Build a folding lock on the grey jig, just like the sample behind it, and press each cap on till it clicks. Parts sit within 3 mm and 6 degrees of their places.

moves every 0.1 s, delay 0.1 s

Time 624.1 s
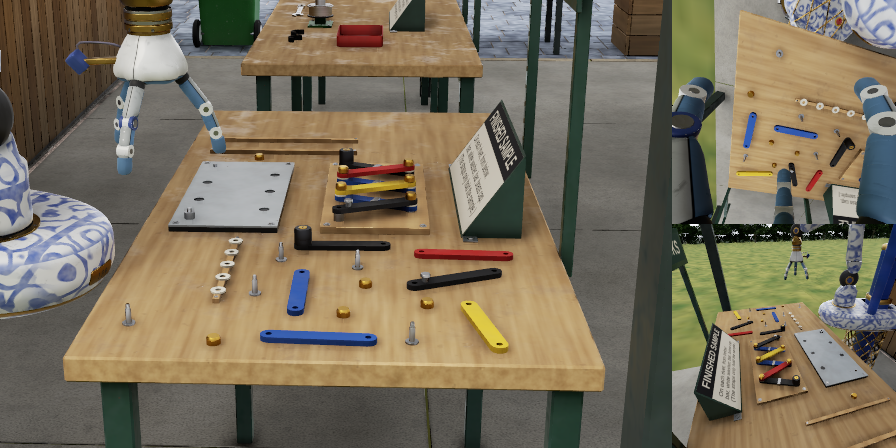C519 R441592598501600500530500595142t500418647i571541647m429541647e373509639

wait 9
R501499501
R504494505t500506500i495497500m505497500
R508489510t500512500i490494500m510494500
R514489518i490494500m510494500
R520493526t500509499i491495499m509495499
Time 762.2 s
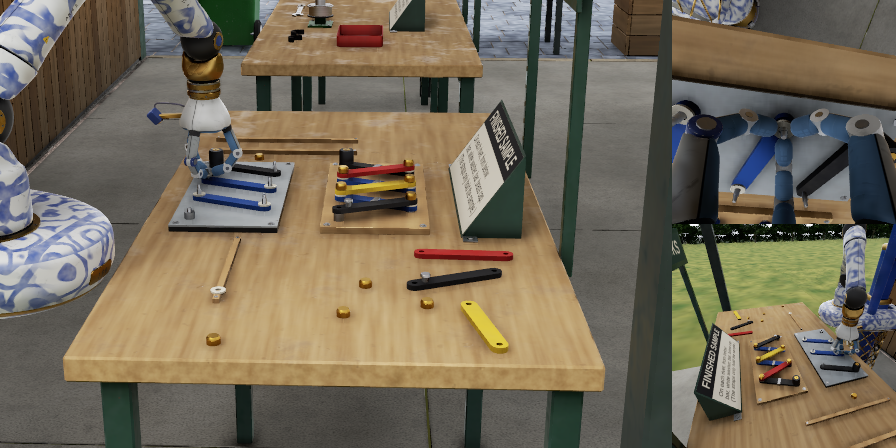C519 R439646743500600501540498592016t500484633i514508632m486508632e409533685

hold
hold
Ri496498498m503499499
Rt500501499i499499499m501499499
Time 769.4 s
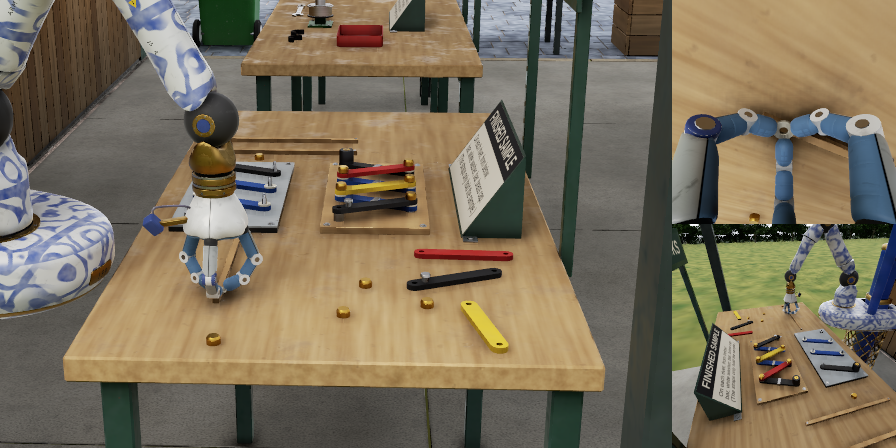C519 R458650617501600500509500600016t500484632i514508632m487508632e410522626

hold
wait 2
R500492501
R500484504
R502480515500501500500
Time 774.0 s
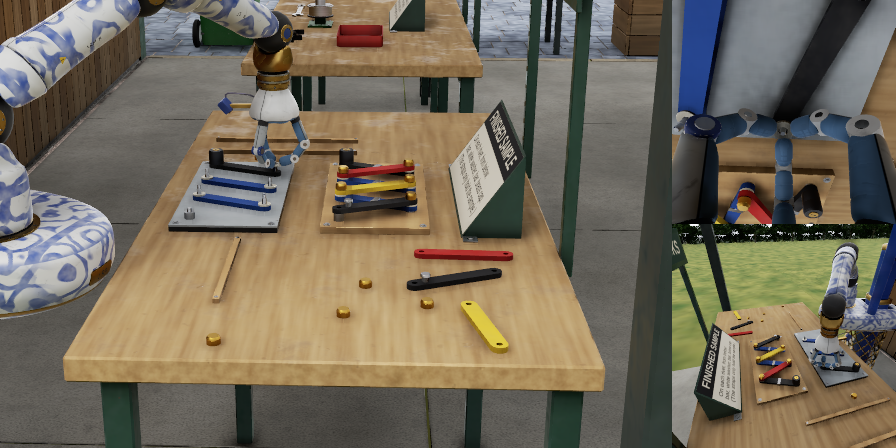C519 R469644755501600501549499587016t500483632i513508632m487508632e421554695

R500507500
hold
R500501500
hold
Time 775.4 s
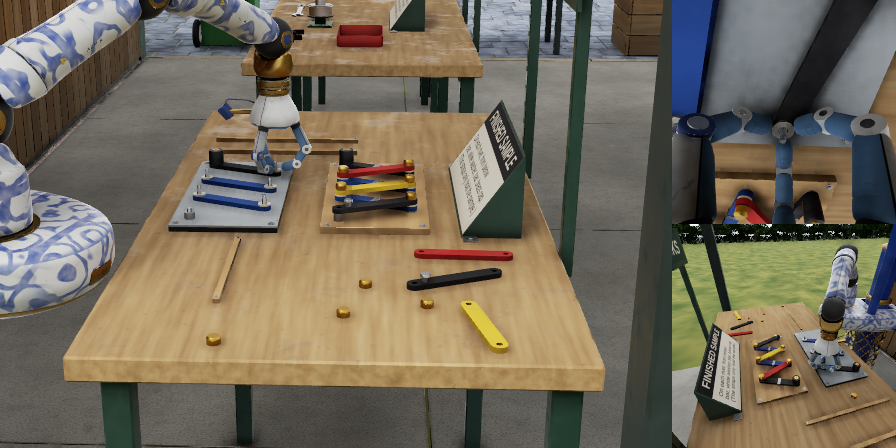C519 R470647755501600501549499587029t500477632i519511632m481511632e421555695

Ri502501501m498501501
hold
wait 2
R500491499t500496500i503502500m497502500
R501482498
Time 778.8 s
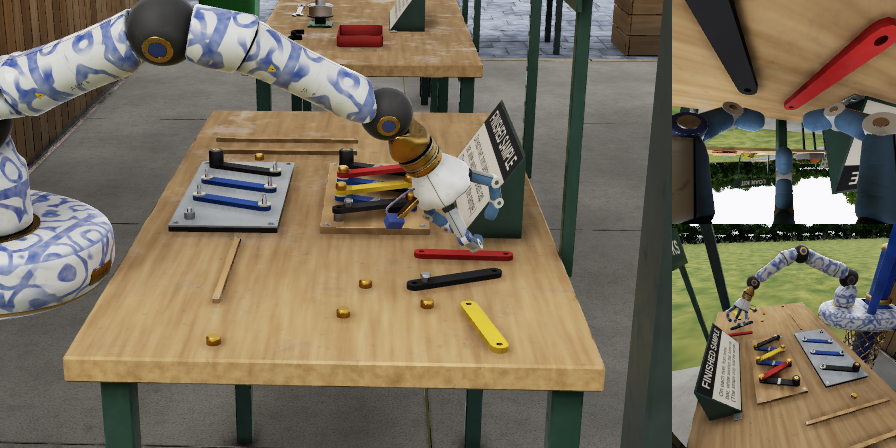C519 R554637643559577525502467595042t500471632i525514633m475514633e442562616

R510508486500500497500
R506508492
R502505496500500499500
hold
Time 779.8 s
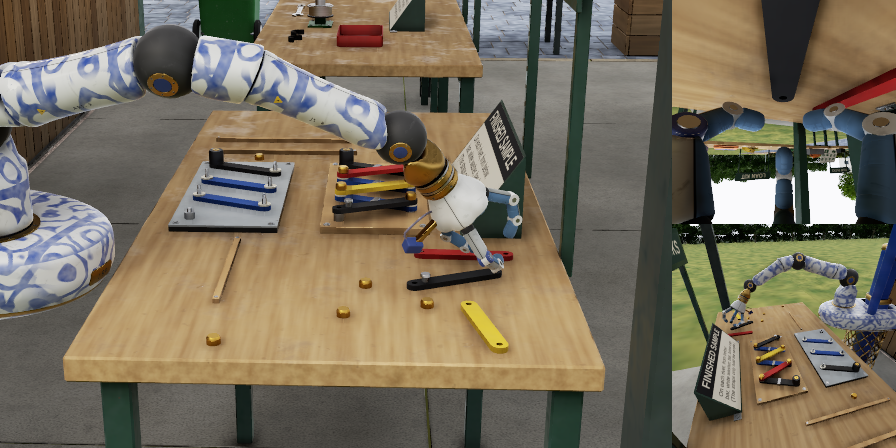C519 R559641637561575526500467594042t500471632i525514633m475514633e444568615

R499513502
R500512500
R500510500
R500508500
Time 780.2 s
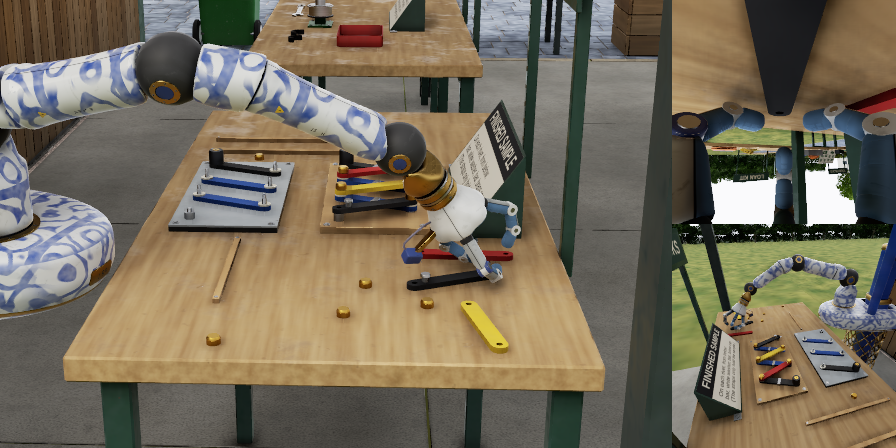C519 R559646638561575527499467594042t500471632i525514633m475514633e445571614

hold
hold
R500501500501500500500
hold
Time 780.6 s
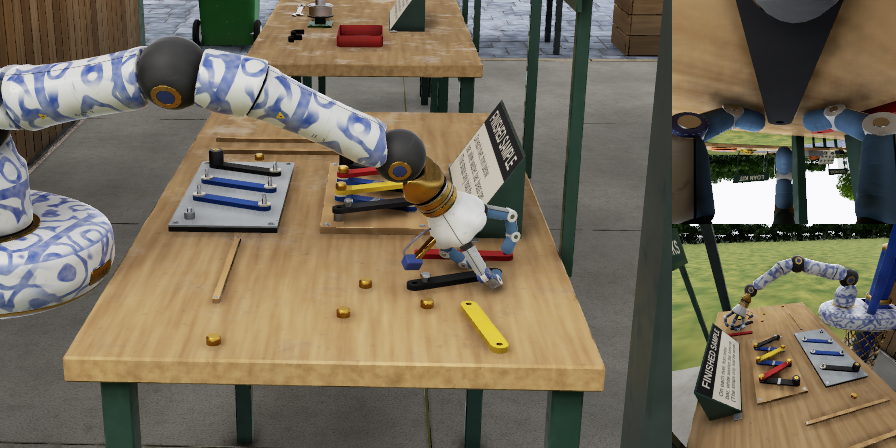C519 R559648638561575527499467594041t500472632i525514633m475514633e445572614

Rt500500501
Rt500503501i497498500m503498500
Rt500509501i493496500m508496500
Rt500501500i499499499m501499499
R500501501t500503498i496497497m505497497
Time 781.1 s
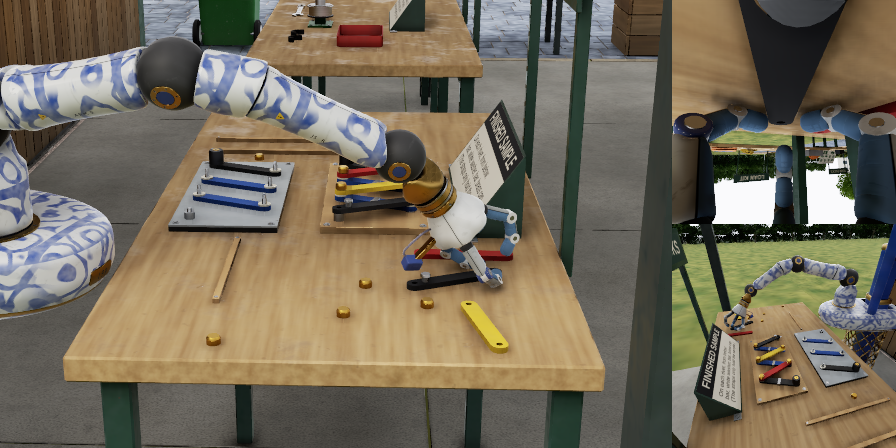C519 R559648638561575527499467594031t500477633i520512633m480512633e445572614

Rt500505496i492495495m508495495
Rt500509496i489494494m511494494
hold
Rt500504499i495496498m502499500
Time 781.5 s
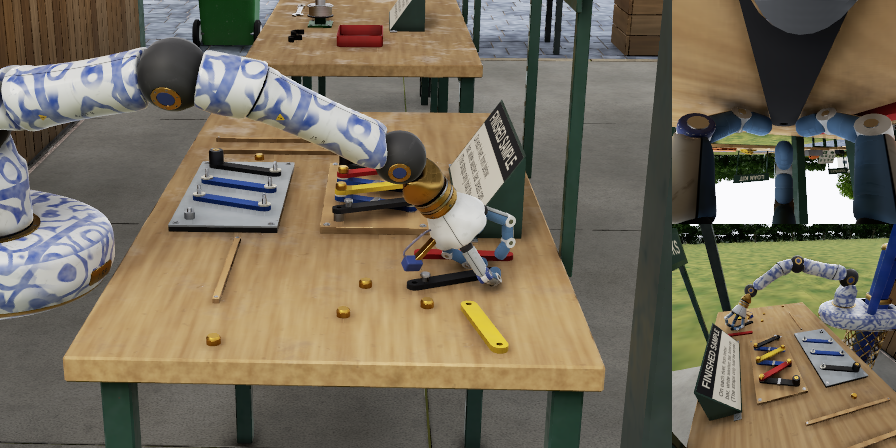C519 R559648638561575527499467594021t500479631i517512630m488507627e445572614

Rt500504498i495493497m500500501
hold
Rt500506497i493492496m502499500
Rt500507498
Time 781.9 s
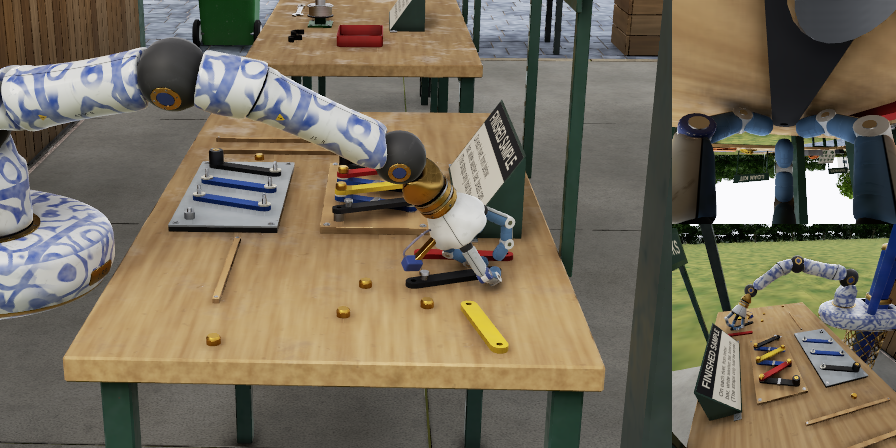C519 R559648638561574527499466594020t500480631i516512631m489507628e445572614

hold
hold
Rt500506497i494490494
hold
R497500499
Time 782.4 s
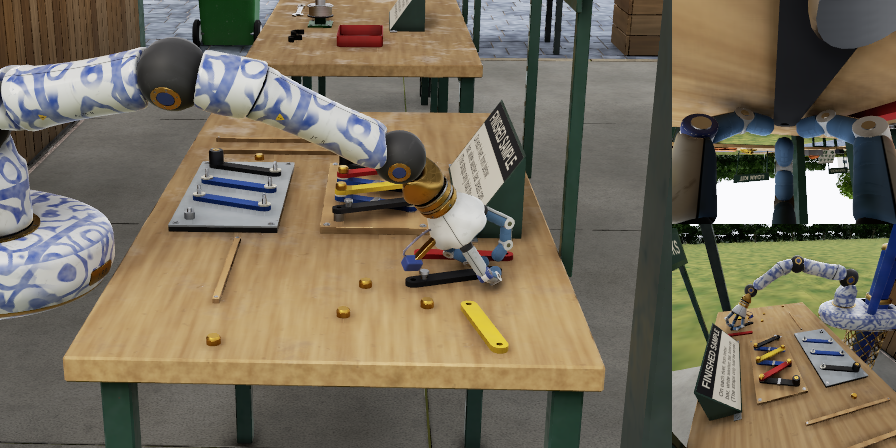C519 R559648638561574527499467594018t500481632i516513632m490506628e445572614

R495500498
R492500497i493489494m501499500
R490501496t500506496
R488501495
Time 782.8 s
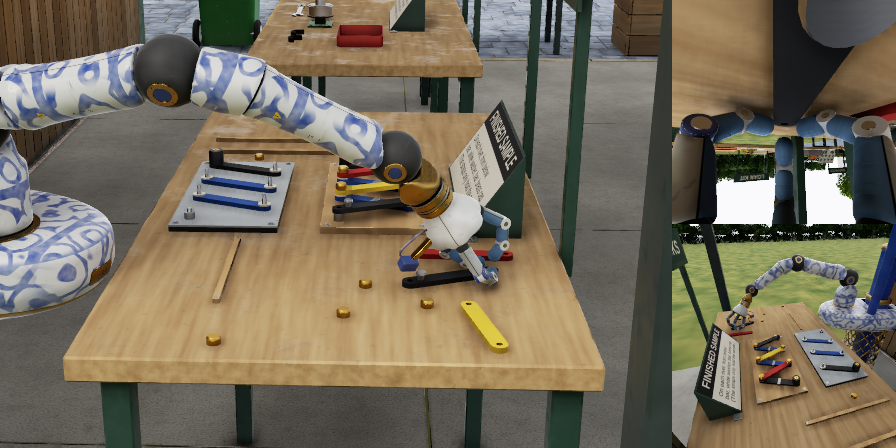C519 R557648637561574527499467594018t500481632i516513632m490506628e444570612

R487500495t500507496i492487493m501499499
R486500494i492487492m501499499
R486500494
R487501494
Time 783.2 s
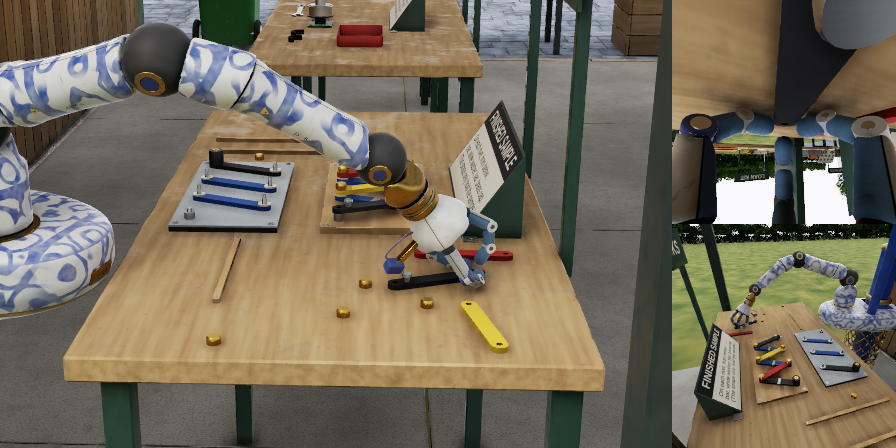C519 R551648634561574527499467594017t500481632i516513632m492505627e440565608

R490501496
R494500498
hold
hold
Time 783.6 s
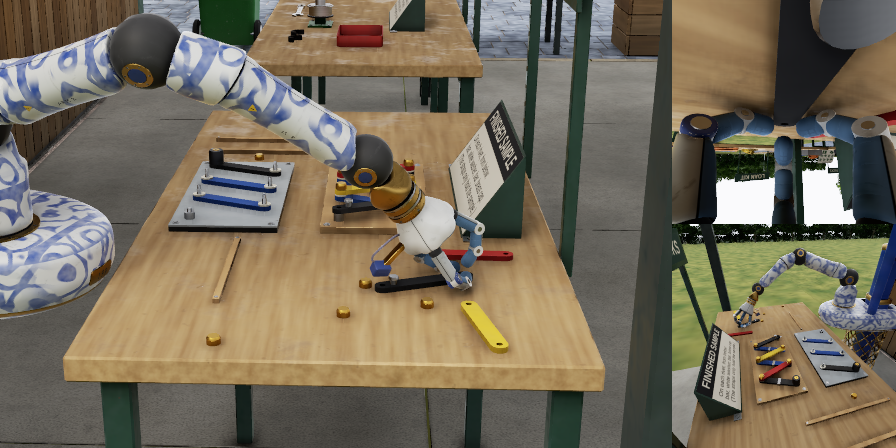C519 R547648633561574527499467594017t500481632i516513632m492504627e438563606

hold
Rt500504498i495494496
Rt500501500i499500500
Rt500499500i501500500m499501500
Rt500498500i502501500m498501500
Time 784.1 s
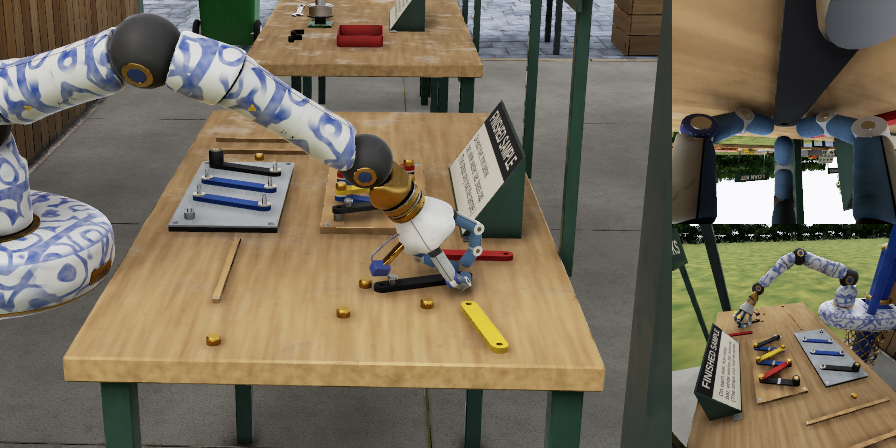C519 R547648633561575527499467594017t500481632i516513633m492504627e438563606

R501499500t500497500i503501500m497502500
Rt500495500i505502500m492505502
Rt500490500i510503500m486508504
Rt500491500m485509505
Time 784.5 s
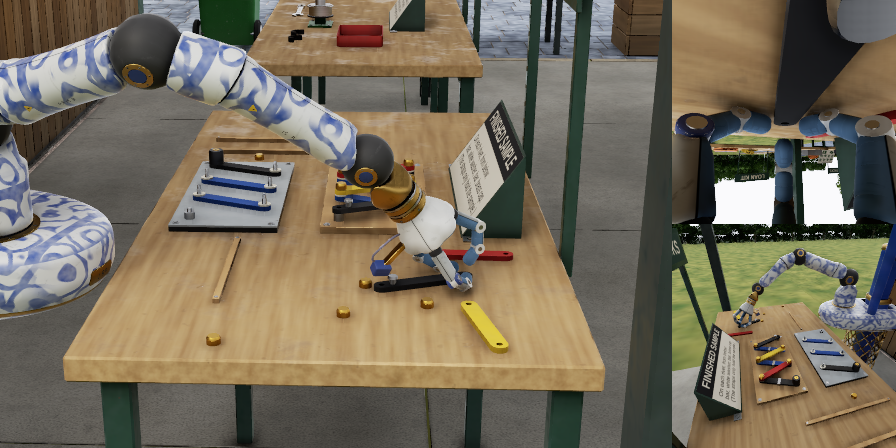C519 R547648633561574527499467594026t500477633i519514633m487507628e438563606

Ri506501500
Rt500496502i503500500m493504502
Rt500497501
hold
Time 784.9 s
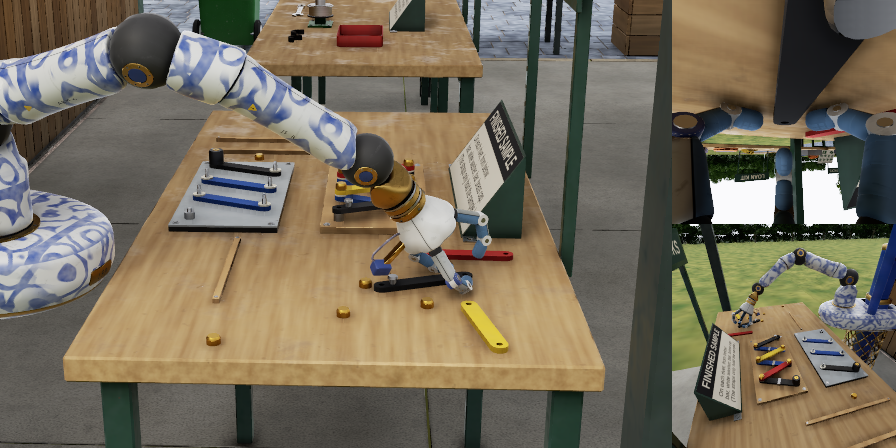C519 R547648633561574527499467594045t500469633i527516633m474515632e438563606

Rt500498500
Rt500498500
hold
R500496499
R500487499
R497481499498498502500t500500501
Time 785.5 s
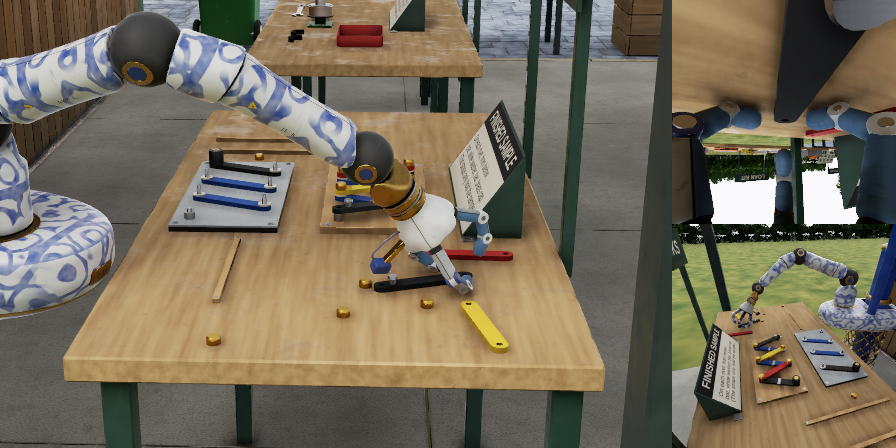C519 R547646633561575527499467594047t500467633i527516633m473515632e438562606

R492482499493495508500t500501500
R489486499489493512500e504485523
R488491498489492514500e505490523
R487494498489492514500
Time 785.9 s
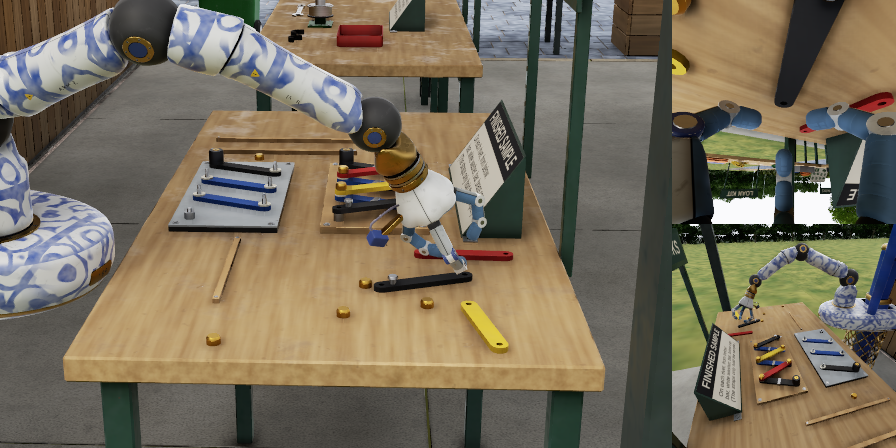C519 R543640632547585521494479598047t500468633i527516633m473515632e438555613

R487497498489491515500
R487498498490491515500
R487499498490491515500
R487499498491491516500
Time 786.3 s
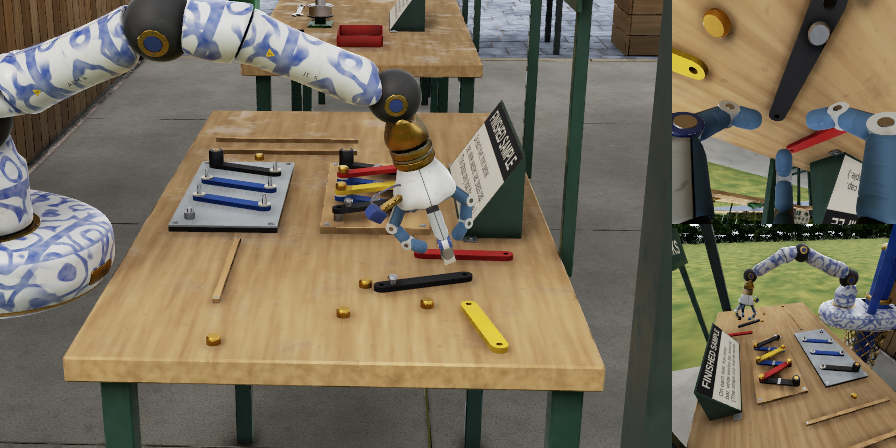C519 R536639630526596512484492598047t500468633i527516633m473515632e442558620

R487500499491490516500
R487503499492491515500
R488505499494492513500
R492505499496495509500
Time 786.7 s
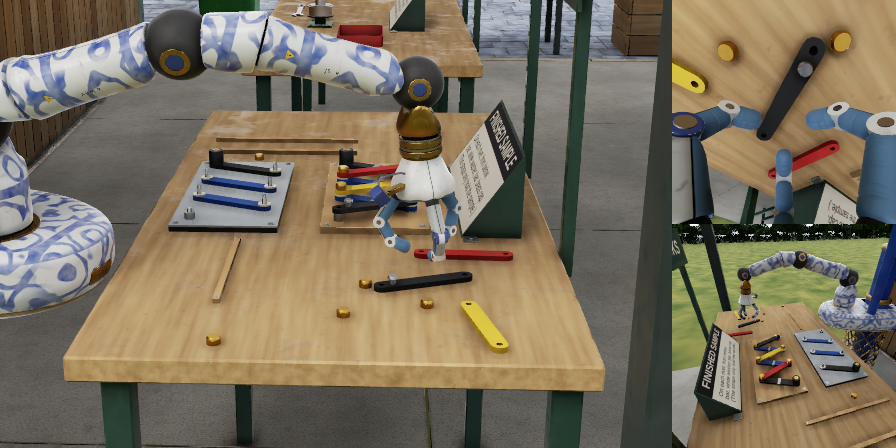C519 R530640629505600502472499596047t500468633i527516633m473515632e447567627

hold
R499501500
hold
R500500500500499500500
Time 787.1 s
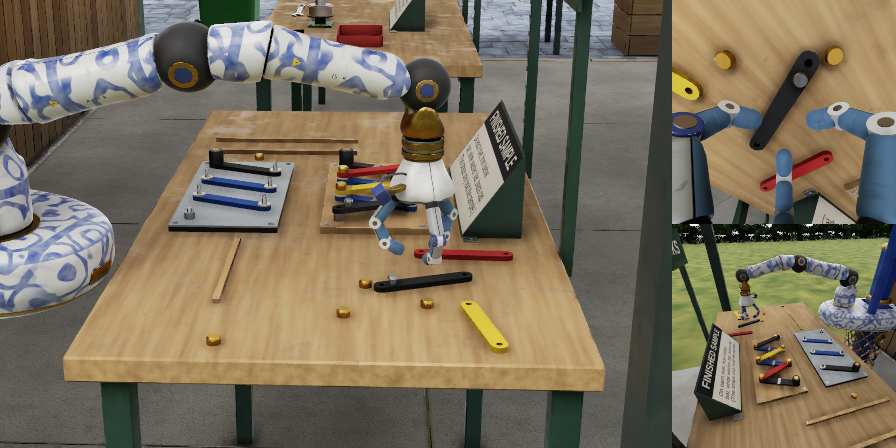C519 R529641629501600500470500596047t500468633i527516633m473515632e448569628

hold
R500500500500500500500
R500505500
R500513500
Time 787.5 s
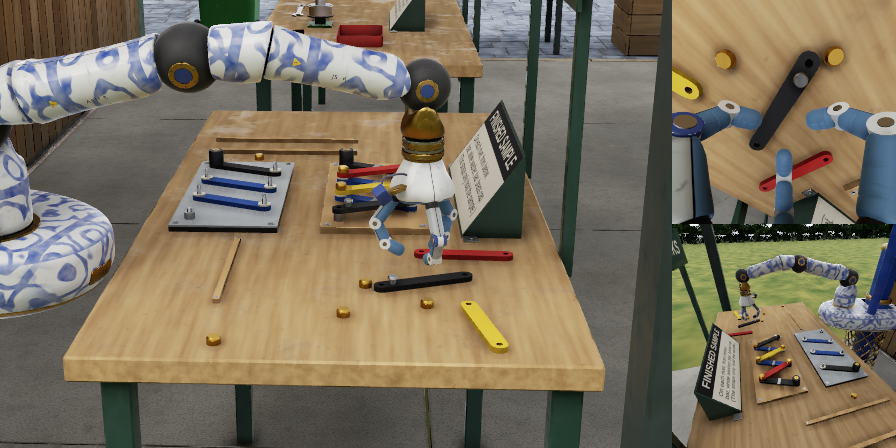C519 R530641629501600500470500595047t500468633i527516633m473515632e448569628

R500519500
R500521499
R500519499
R500515500
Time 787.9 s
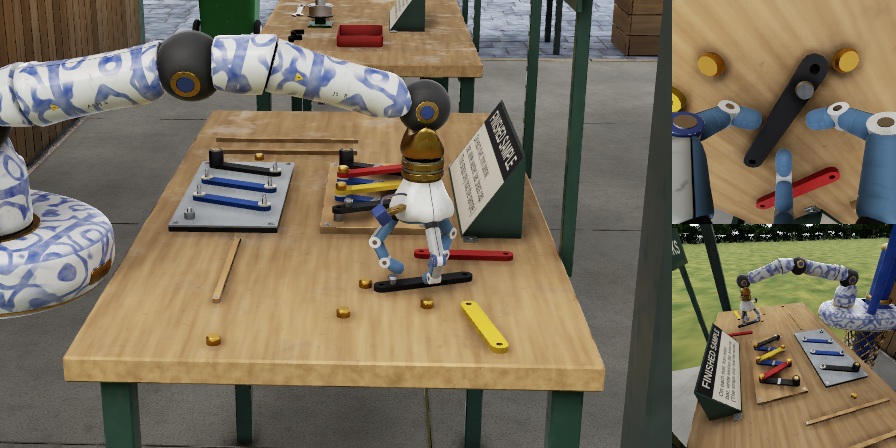C519 R530650629501600500470500595047t500468633i527516633m473515632e449573628

R500509500
R500504500
hold
Rm500500501
Ri500500501
Rt500504501i496498501m504498501
hold
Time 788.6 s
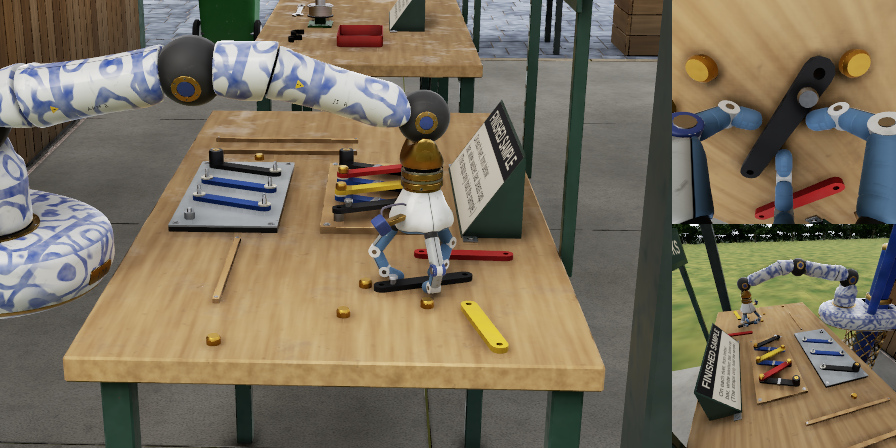C519 R530652629502600500470500595047t500468632i527516632m473515632e449574628

Rt500504500
Rt500505500i496498500m504498500
Rt500505500i496498500m504498500
Rm504498500
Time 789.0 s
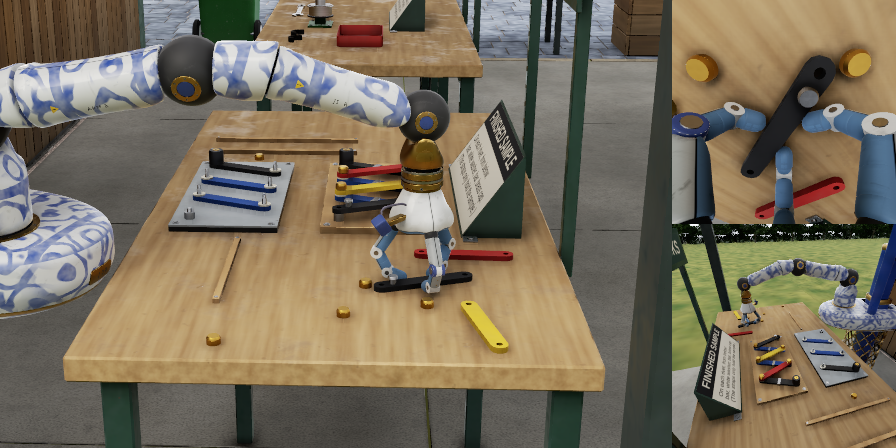C519 R530652629502600500470500595036t500474632i523513632m477513632e449574628

Rt500503501i497498501m504498501
Rt500497501i501500501m503497501
Rt500497500m504497500
Rm504497500
Rt500502500i498499500m501499500
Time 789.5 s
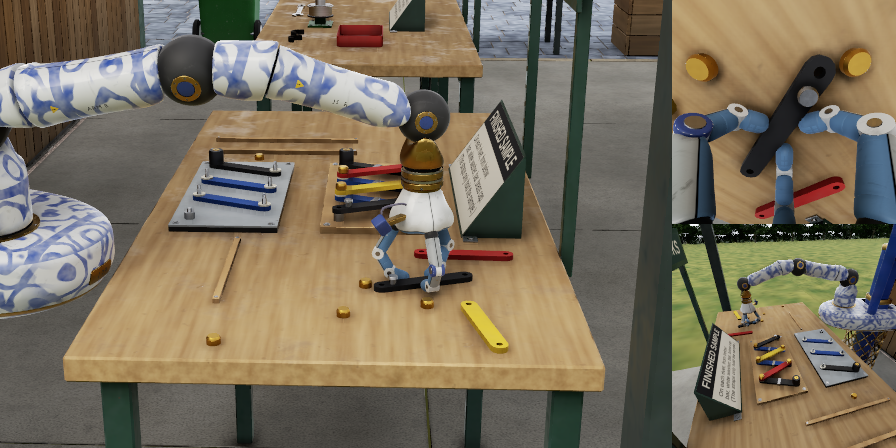C519 R530652629502600500470500595032t500474632i521512632m482511632e449574628

Rt500505499i495498499m502498499
Rt500507498i493496497m504497497
hold
Rt500506498i495496497m505495497
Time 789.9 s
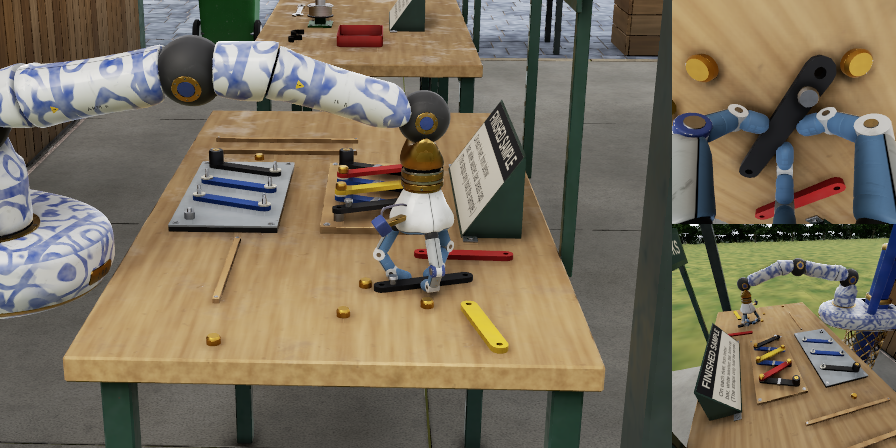C519 R530652629502600500470500595027t500476632i517511631m483511631e449574628

Ri497495498
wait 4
R499505501t500509496i495493496m506492495
R499507501t500512494i491490493m509490492
R499509501t500512495m509489492
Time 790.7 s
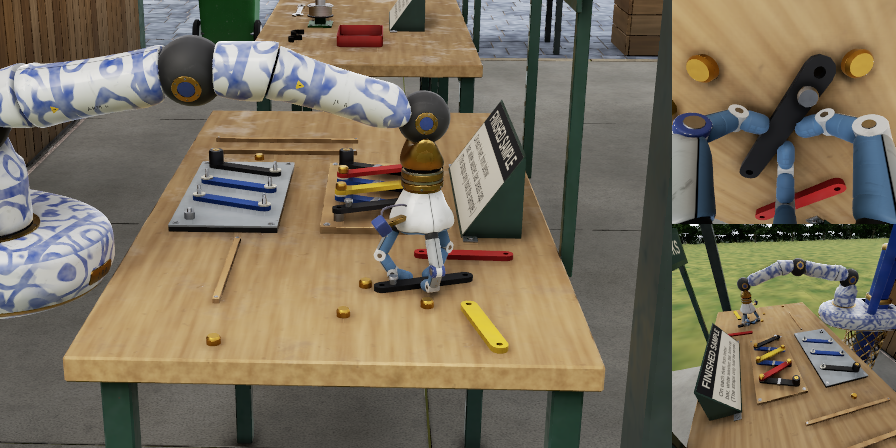C519 R530652629502600500470501595025t500476631i516511631m485511631e449574628

R499510501m508489493
Rt500511496i494489494m506489494
R499509501i491492494m509491493
R499505501
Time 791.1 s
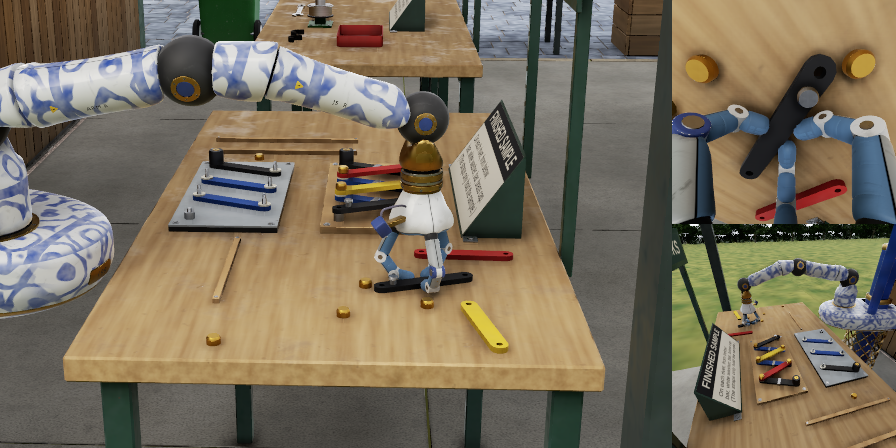C519 R530652629502600500470501595023t500476630i513511630m488511630e449574628

R499501501
R499496501
R499492501i497492496m504491495
R500486500t500513494i498492496
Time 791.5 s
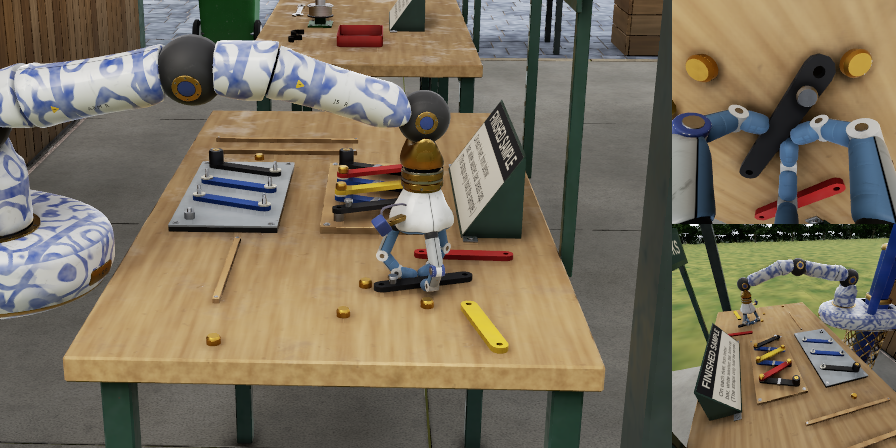C519 R530651629501600500470500595018t500476632i509511629m492511629e449573628

R499482501
R492479508
R483477516t500512493i498491496m502490496
R474478525500499501500
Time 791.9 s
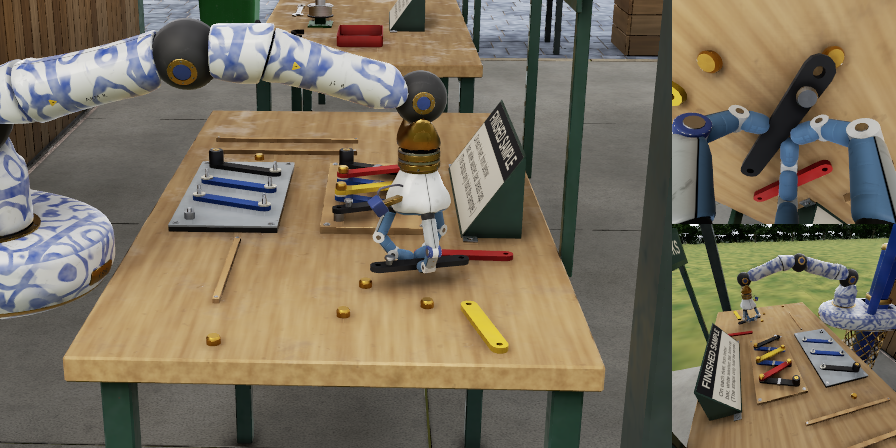C519 R526643633502600500470500595018t500476632i509511629m492511629e446563628

R467481532
R462485536
R460487538501499500500
R460490539i499490496m501489496
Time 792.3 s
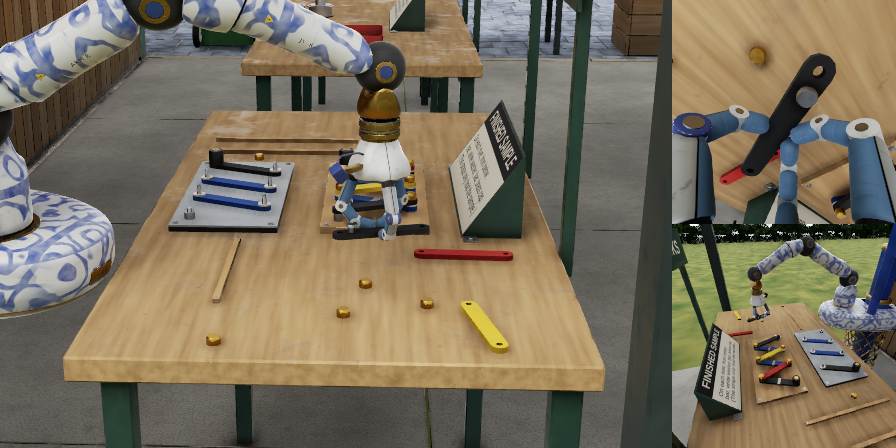C519 R510636647502600500469500595018t500476632i509511629m492511629e435544630

R460492539
R460493540500499501500
R460494540
R460495540
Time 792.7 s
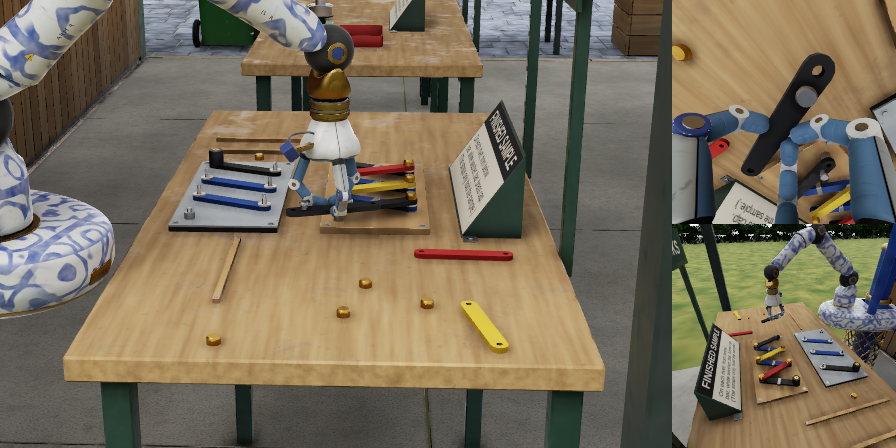C519 R492633663502600500467500595018t500476632i509510629m492511629e425531636

R459496539501499501500t500513492i500490496m499489496
R459497539
R460498540500499501500
R461500540
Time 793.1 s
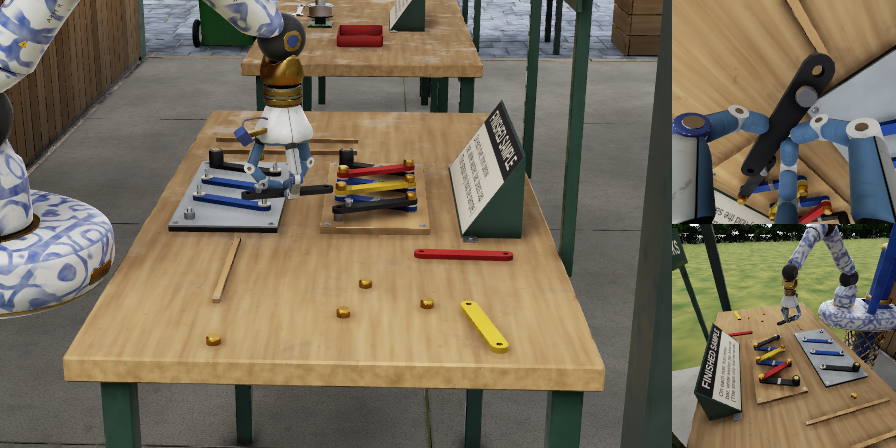C519 R474632679501600501466500594018t500476632i509510629m492511629e416524643

R462502538i501490497m499489497
R465503534500499500500
R469504530
R474505525m498489498
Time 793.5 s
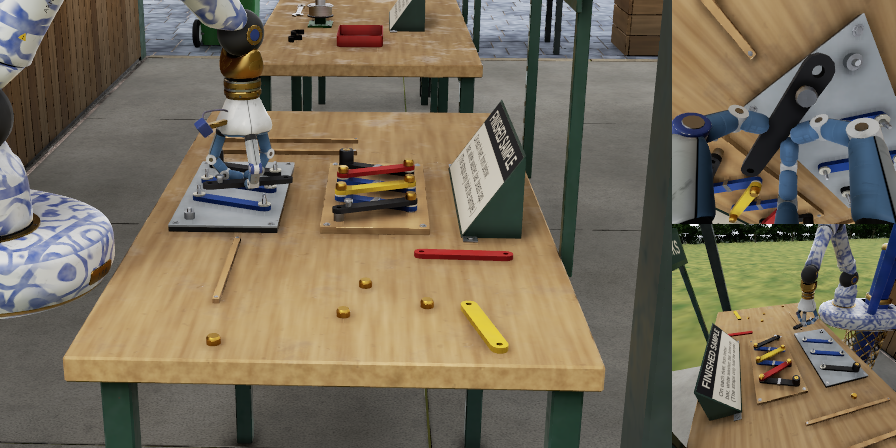C519 R458634694502600500466500594018t500476632i509510629m492511629e411521650

R480507519
R487508512
R492508507
Rt500512495i495493494m505492493
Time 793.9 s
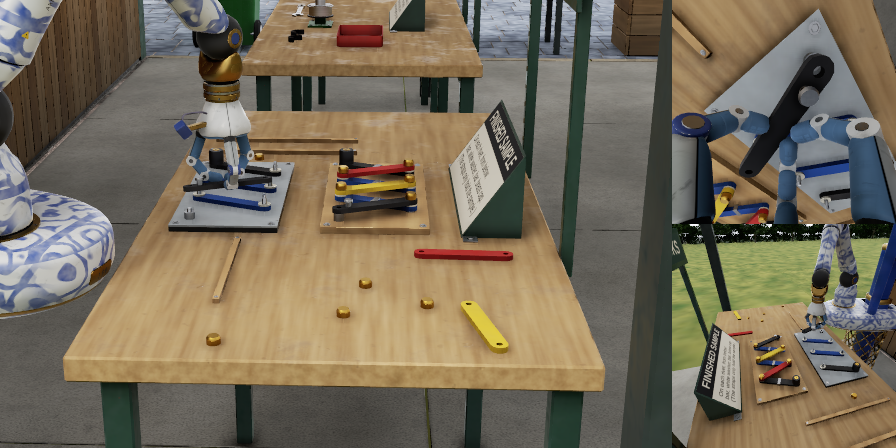C519 R451638700501600500465500594018t500476631i510510629m491510630e411521653

R500501501
hold
hold
R500503499506499502500
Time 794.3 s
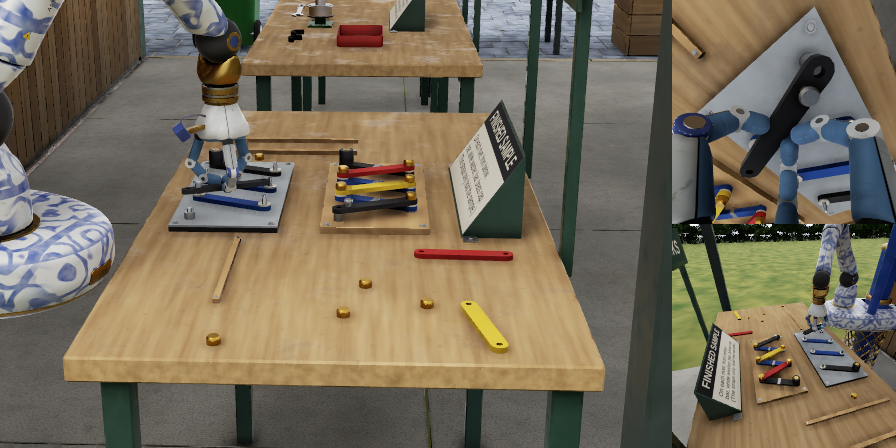C519 R451638700501600500465500594018t500477632i508511628m492511629e411521654

R500506499511498504500
R501507499508499503500
R500506500
R499505501501500500500t500514494i496496499m508487493
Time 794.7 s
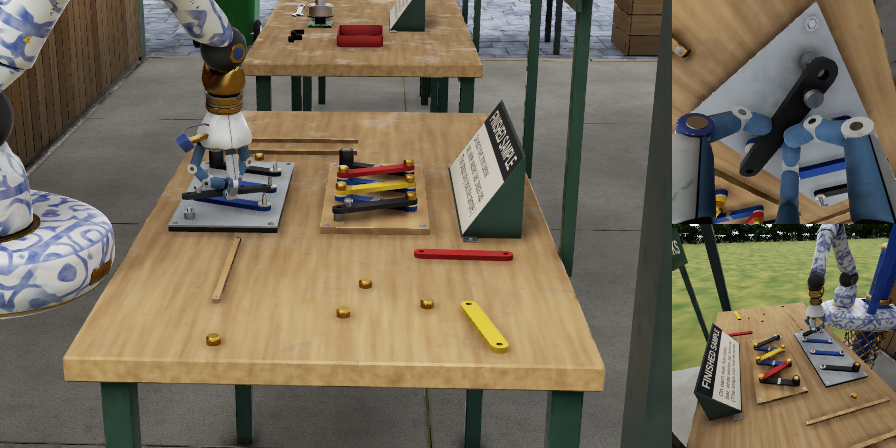C519 R451641700497599510464489593013t500479632i506504624m492513629e414523649

R500503499m508486492
R500504499m509486491
R500505500t500510495m509484489
R500506500
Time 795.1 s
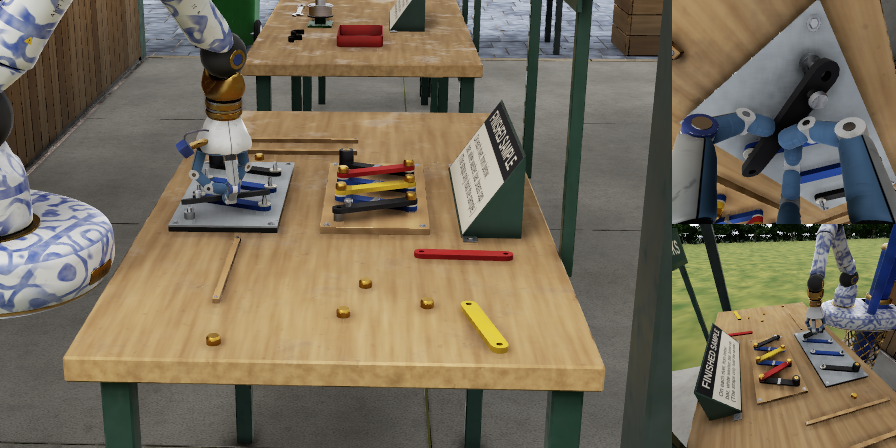C519 R451643700497599511464489593009t500482632i502502624m493515631e416524649

R500506500t500511494i500500501m508485490
R499506500
R500506500
R500504500
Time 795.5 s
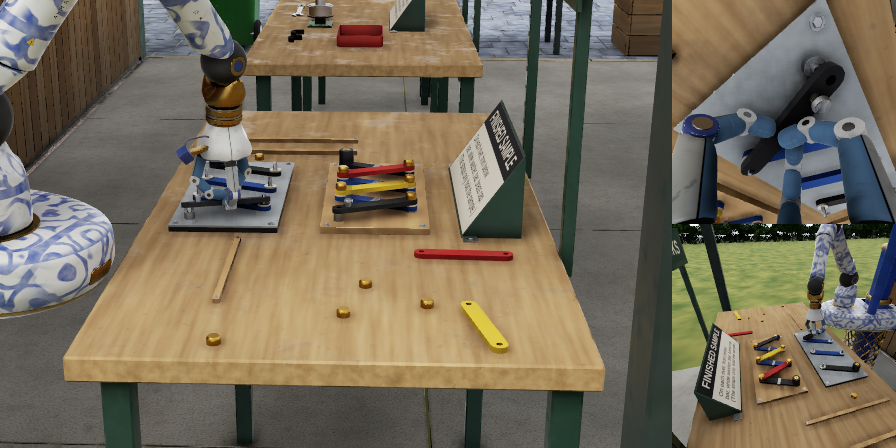C519 R451645700497599511464489593008t500484630i502502624m494516631e417525650

hold
hold
Rt500508496m507483490
hold
R501504499
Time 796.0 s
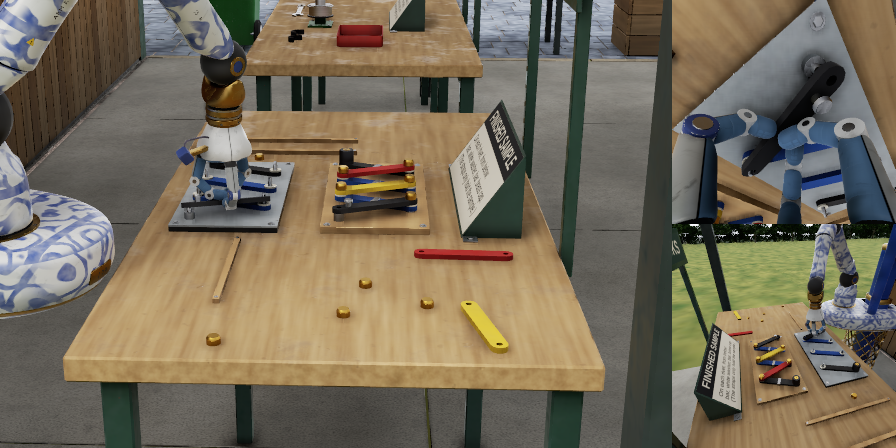C519 R451645700497599511464489593008t500484630i502502624m494516631e417525650

hold
R501503500
R500503501
hold
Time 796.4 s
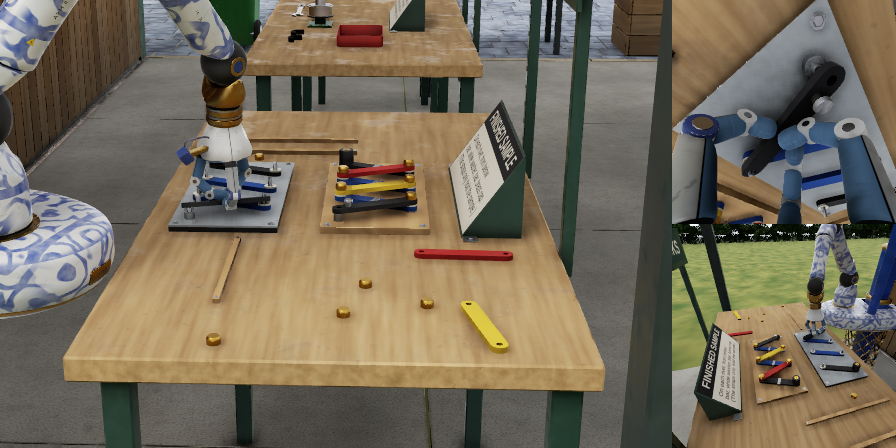C519 R451645700497599511464489593008t500484630i502502624m494516631e417525650

R499503500
R498503500
R498503499t500508498
R499503498
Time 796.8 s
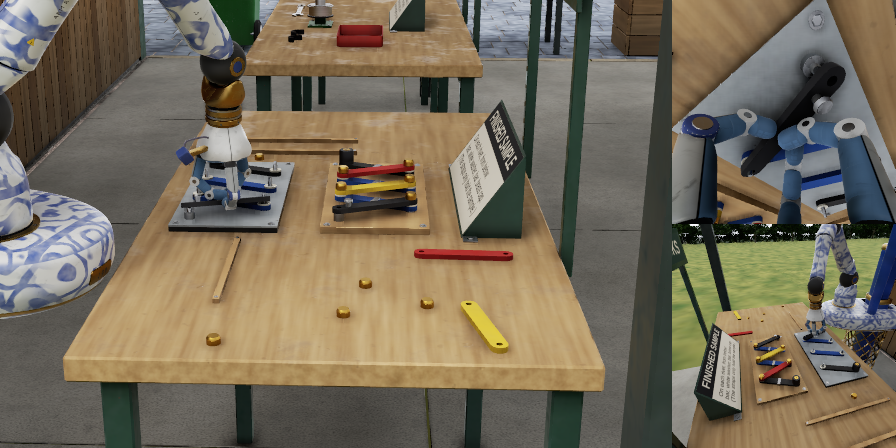C519 R451645700497599511465489593008t500484630i502502624m494516631e417525650

hold
R500503497
R501503498i500499500m507482489
hold
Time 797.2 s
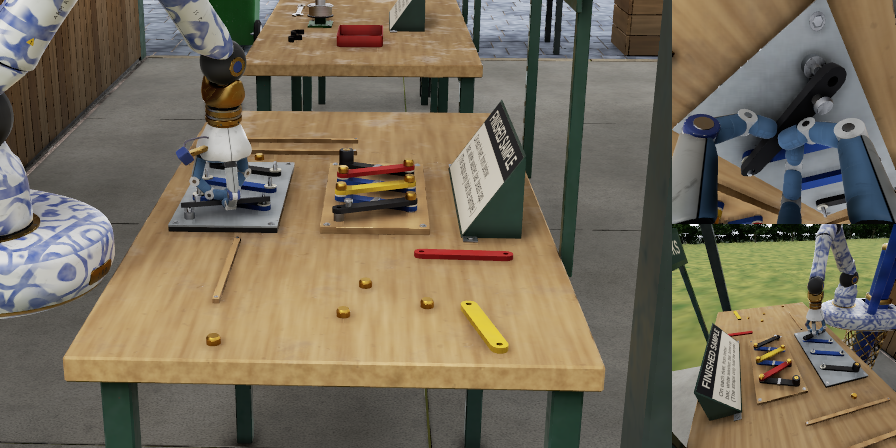C519 R451645700497599511464488593008t500484630i502502624m494516631e417525650

R501503499
R500503499
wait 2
R500501499t500504498m505492494
R500500499t500499500m501500500
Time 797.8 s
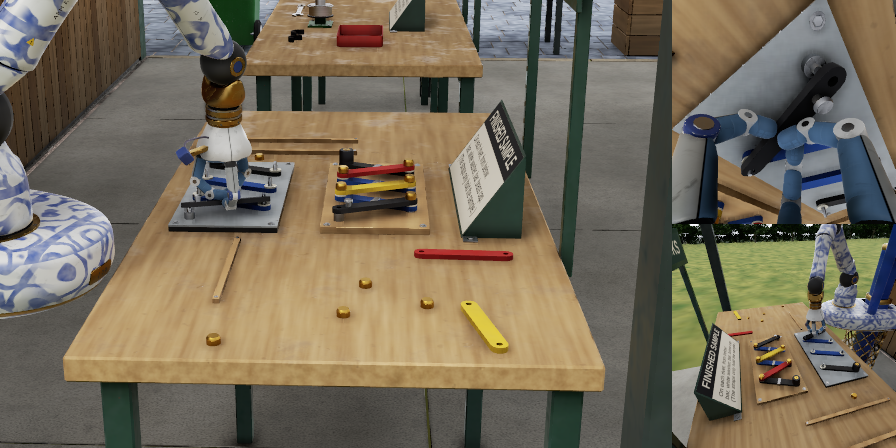C519 R451645700497599511464489593008t500484630i502502624m494516631e417525650

R500499500497500500500i501501500m499500500
R500498500494500499500t500498500i502501500m498501500
R500499501492499498500t500498500i503502500m497501500
R500499501493499498500t500497500m497501500
